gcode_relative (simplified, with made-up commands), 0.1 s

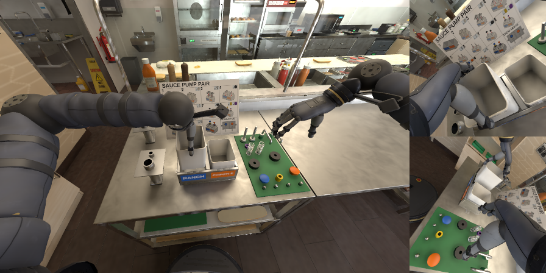R 487 -285 234, 0 0 -100, -5 100 0, 96, tips 15 -12 123, 21 106 124, 4 106 125, -13 107 122, -28 104 102. L 472 75 209, 1 -2 -100, -99 -17 -1, 96, tips 16 20 119, 22 -113 120, 4 -111 122, -12 -111 119, -28 -105 102. Base. Camera 132 4 562, 71 4 -71, 6 -100 0

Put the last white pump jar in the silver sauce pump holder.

T2 G91 G1 X0.1 Y0.0 Z-2.3
